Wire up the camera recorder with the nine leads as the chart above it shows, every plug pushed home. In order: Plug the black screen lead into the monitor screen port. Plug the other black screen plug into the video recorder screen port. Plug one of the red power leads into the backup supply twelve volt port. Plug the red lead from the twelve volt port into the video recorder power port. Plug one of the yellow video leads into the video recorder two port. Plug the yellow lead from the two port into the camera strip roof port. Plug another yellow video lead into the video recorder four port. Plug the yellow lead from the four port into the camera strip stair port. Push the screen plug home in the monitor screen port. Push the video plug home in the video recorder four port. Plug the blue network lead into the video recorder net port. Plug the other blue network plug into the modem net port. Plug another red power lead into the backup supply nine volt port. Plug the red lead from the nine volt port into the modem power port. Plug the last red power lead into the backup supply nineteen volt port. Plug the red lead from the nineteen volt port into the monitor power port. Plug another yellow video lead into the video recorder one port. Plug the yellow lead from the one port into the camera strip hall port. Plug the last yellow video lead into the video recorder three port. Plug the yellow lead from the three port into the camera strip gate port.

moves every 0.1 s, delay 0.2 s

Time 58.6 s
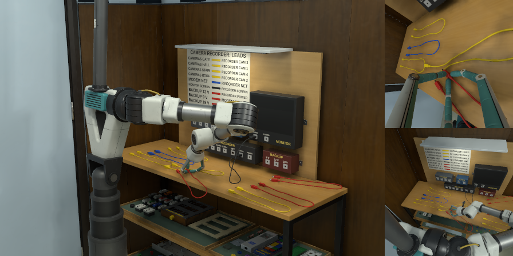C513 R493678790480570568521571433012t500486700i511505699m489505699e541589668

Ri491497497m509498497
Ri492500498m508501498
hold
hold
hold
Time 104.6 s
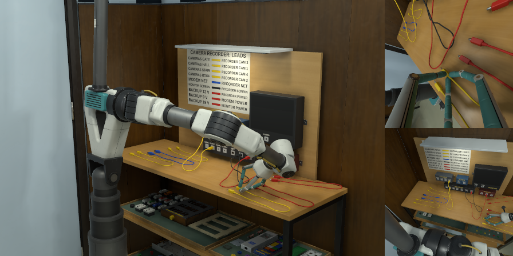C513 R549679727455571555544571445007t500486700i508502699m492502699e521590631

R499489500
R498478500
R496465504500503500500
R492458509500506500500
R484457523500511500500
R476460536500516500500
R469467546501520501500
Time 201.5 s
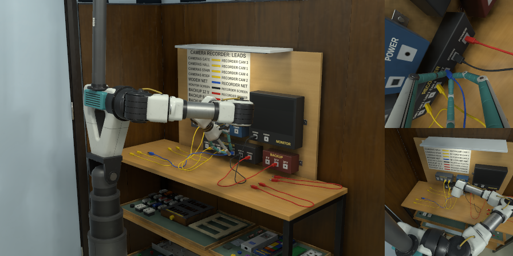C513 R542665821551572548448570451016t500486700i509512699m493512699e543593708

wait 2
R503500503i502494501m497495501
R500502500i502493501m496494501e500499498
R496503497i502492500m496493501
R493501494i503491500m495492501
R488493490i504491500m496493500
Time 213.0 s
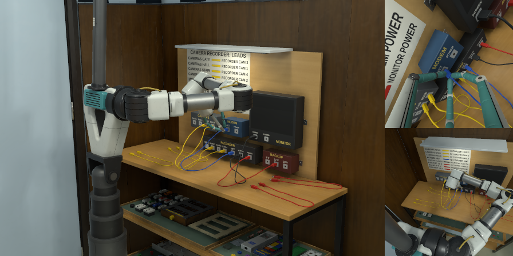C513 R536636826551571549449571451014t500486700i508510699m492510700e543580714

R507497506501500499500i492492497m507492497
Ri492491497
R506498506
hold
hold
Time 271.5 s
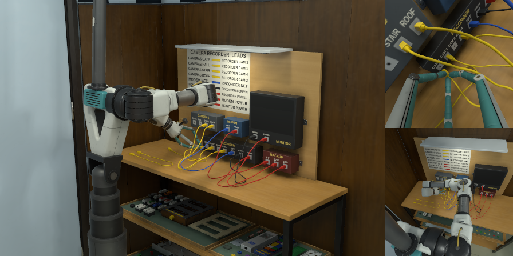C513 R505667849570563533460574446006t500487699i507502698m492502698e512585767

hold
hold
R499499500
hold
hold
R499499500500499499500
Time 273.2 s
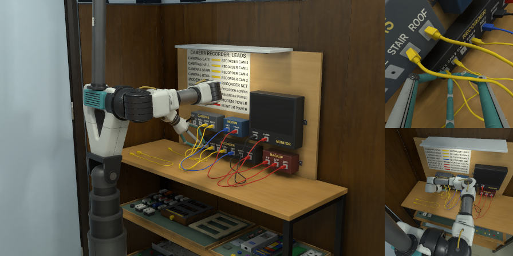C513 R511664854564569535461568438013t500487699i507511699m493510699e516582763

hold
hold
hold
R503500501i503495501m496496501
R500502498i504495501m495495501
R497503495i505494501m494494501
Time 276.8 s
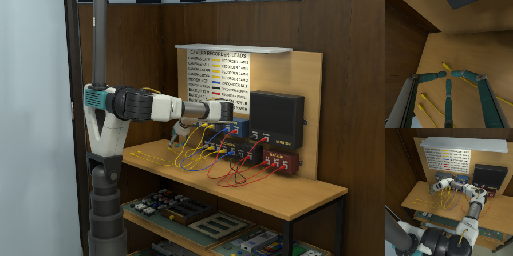C513 R472670874468571563532571437014t500487699i512506700m488506700e527601747

hold
R496504508
R493508517
R490514523
R490516523
R492516517
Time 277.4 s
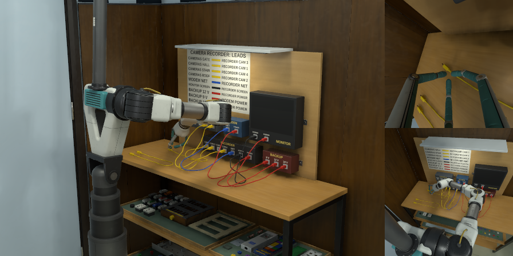C513 R471673878468571563532571437014t500487699i512506700m488506700e525602749

R495513511500501499500
R497508505
hold
R498502500i500502500
Rm500503500
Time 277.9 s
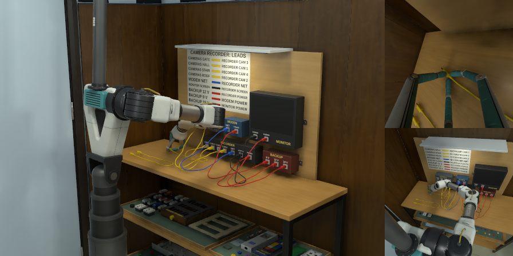C513 R469678884469571563532571437013t500487699i511505699m488505699e519607755

Ri501503501m500503501
Ri489495497m512496497
Ri488496497
Ri491497498m508498498
Ri492501498m507501499
Rm507502499
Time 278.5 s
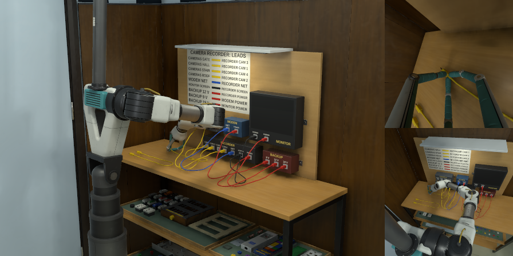C513 R468679884469571563532570437007t500486699i508503698m492503699e519607756

hold
Rm506501498
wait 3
R499490500
R499480499500502500500
R499466496500508500500e510464500
R498459493500514500500e510444502
R498457489500519500500
R498459487500521500500
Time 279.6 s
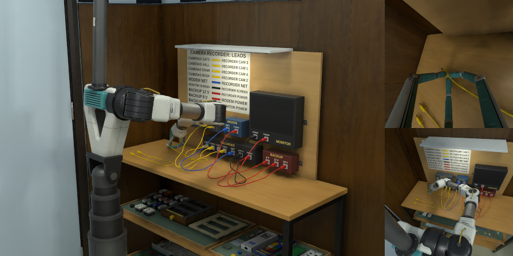C513 R469672883472571565528570435008t500487699i507504698m492504699e522596756

R499462484499523500500
R500465483499524500500
R501468482499524500500
R502471481500524500500
R503473480500524500500
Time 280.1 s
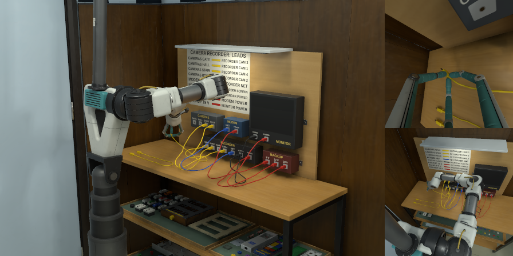C513 R471654877495571571505571430008t500487699i507504698m492504699e521571757

R504475478500524500500
R505476477500524499500
R506479476499524499500e488480506
R508481475499524500500e489481505
R510483473499524500500
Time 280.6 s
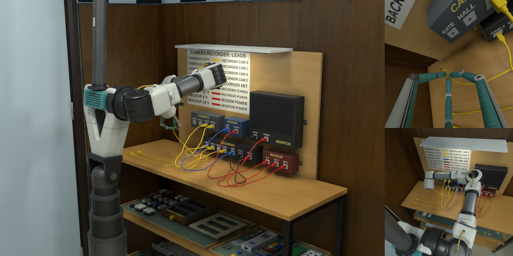C513 R475643867520570568480571433008t500487699i507504698m492504699e517561758

R515486472500524500500
R521488473500524499500
R529493481500522499500
R534497490499520499500
R533501501499513500500
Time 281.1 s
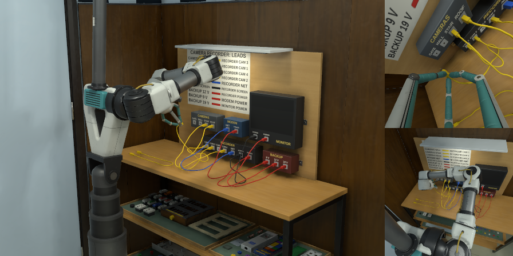C513 R484637855543570556457571444008t500487699i507504698m492504699e515555758

R528502508
R519501510500502500500e503504499
R511500508e501502500
R504499505
hold
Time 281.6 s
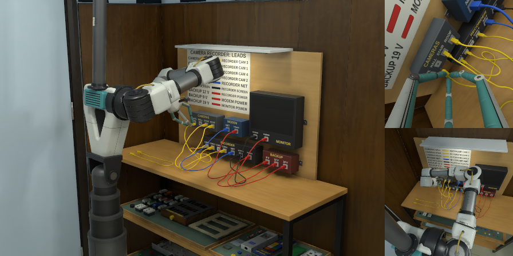C513 R497637855551571549449570451008t500487699i507504698m492504699e516557757

R500499501
hold
hold
hold
hold
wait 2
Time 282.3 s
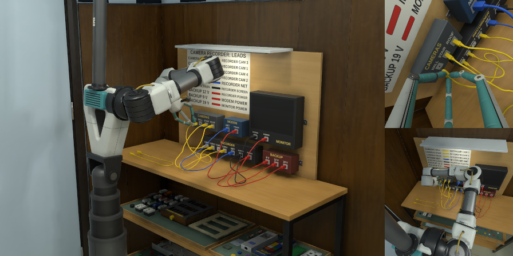C513 R498637856551571549449571451008t500487699i507504698m492504699e516557757

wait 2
R500499502499501501500
R501500503498502502500
R501500503498502502500
R501500503498501502500
R503499504
R506499507500500500500
R509497510502500498500
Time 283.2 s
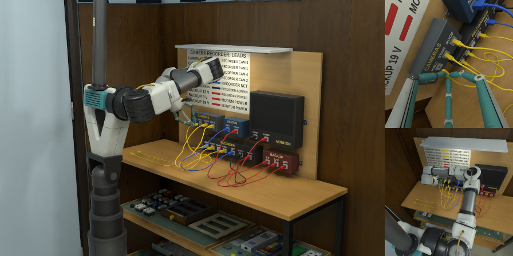C513 R499638857550573546446568450008t500487699i507504698m492504699e516558758

R511495512503500496500
R513493512
R514492513502500498500
R512494511
R510496508i493490497m506491497
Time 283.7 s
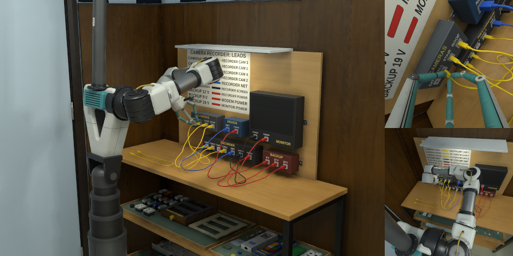C513 R502636861552571548448570451013t500487699i507510699m492510699e516558758

Ri494491498m507490498
R508499506
hold
hold
R506499505
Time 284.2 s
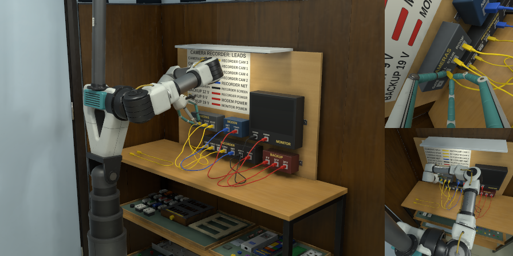C513 R504636863551571548448570451018t500487699i508515699m492514699e516559758

R507499505
R509499506
R510499507
R510499507
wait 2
R506502503i503490500m496491500
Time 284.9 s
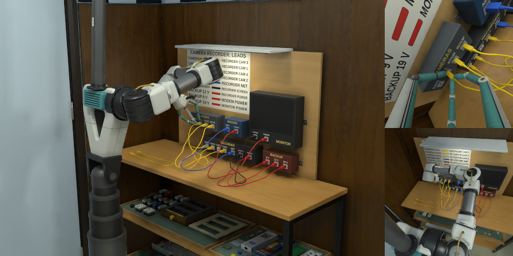C513 R504635863551572548448570451021t500487699i509517699m492516699e516559758

R503504500i503488500m496489500
R499504497i503487500m498491499
R490502491t500497501i500497500m500495499
R483495487500499499500i500501500e499493498
R477490484500497500500m501500500e498487497
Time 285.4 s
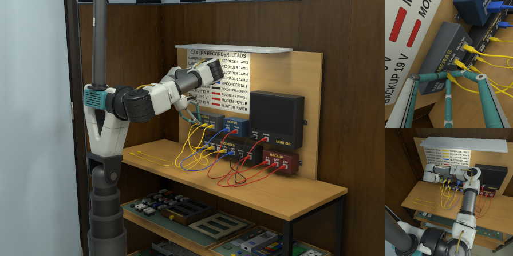C513 R505637863552571548448571452014t500488699i512506699m487505700e516559758

R470489482500491500500m501502500e503487491
R464492481500485500500m501503500
R462499482499479500500m501503500
R464502486499477500500
R466505489500476500500
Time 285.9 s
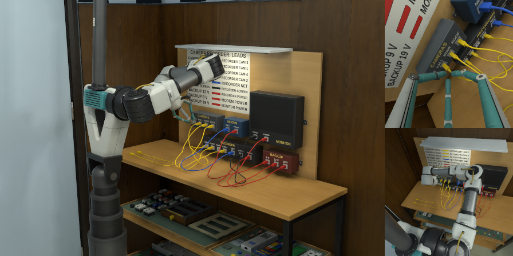C513 R493634856546570555455571446014t500486699i512506699m488506699e518554754

R468508492500476500500
R469510494500476500500e512506487
R471511496500477500500e511506488
R472511497500477500500
R474512498500476500500
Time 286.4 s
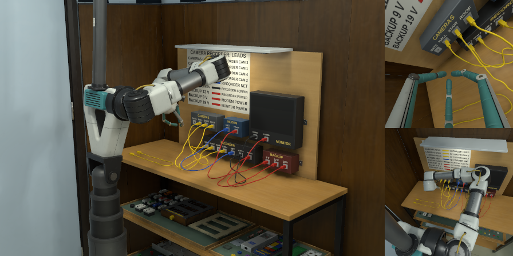C513 R479637853526570566475571434014t500486699i512506699m488507699e523556749

R475513499499476500500
R476514500500476500500
R475514502500476500500e508508494
R475515503500476500500
R476516504500476500500
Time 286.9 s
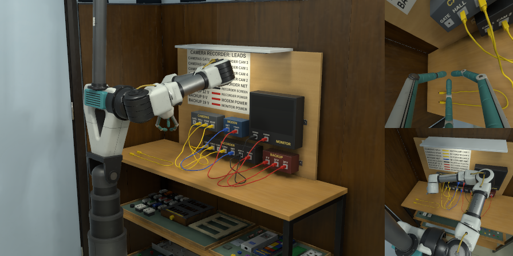C513 R465643852498571571503571429014t500486699i512506699m488507699e527560745

R476517505500476501500
R476519506500476501500
R476520508500476501500
R475522510500476500500
R474523512501477500500
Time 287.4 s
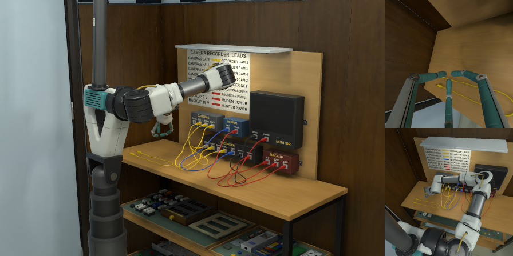C513 R454650853475571566526570434014t500486699i512506699m488507699e527564746

R473527514501477500500
R473530515501479500500
R476530514501486500500
R480526512
R485519509
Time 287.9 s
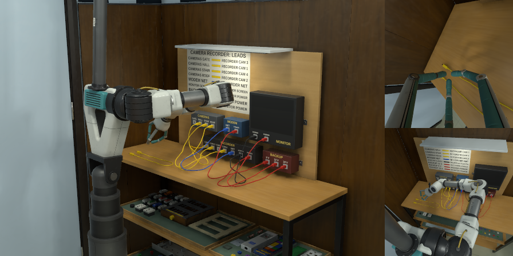C513 R440663859453571552548570447014t500486699i512506699m488507699e525590753

R491513506
R496507503500500500500
R498503501
hold
hold
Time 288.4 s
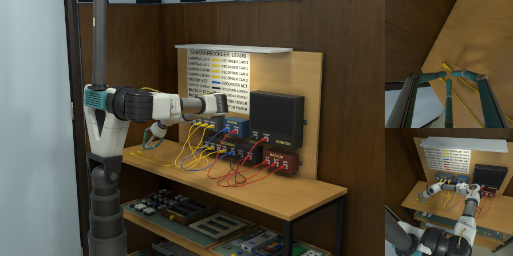C513 R436671862451571551550571449014t500486699i512506699m488507699e522595756

hold
R493503508
R487507515
R482513520
R483516520
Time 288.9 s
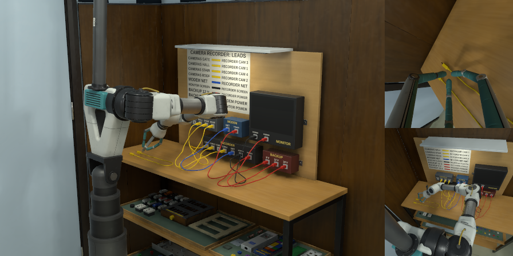C513 R434672864451571551550571450014t500486699i512506699m488507699e520597758

R487516515
R491514510
R495508505
hold
R498502500500500500500
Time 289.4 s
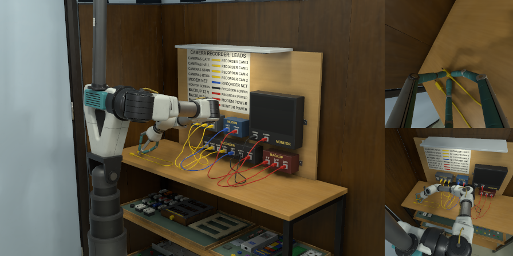C513 R429678871451571551550571449013t500486699i512506699m489506699e513603763

R499501499i500502501m499501501
R499501499m499502501
Ri488495497m511495497
Ri487495496m512495497
Ri491497497m509496497
